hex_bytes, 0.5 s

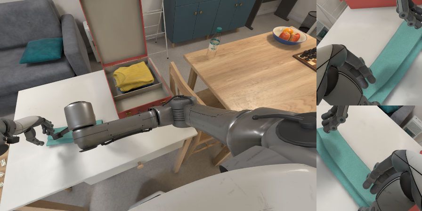R -294 605 306, 5 99 -13, -54 13 83, 32, tips 15 27 134, 25 75 135, 7 74 135, -11 75 131. L -475 606 279, 1 99 -15, -19 -14 -97, 32, tips 15 -26 134, 25 -75 136, 6 -75 135, -11 -75 131. Base. Head -24 53. Camera 683, 0 80 60, 100 0 0

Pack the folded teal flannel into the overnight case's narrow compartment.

7B386A7C279C78A44DB218008008008008008008008008008008008007BA7A27C8879783BB0AFD800800800800800800800800800800800800800800800800800
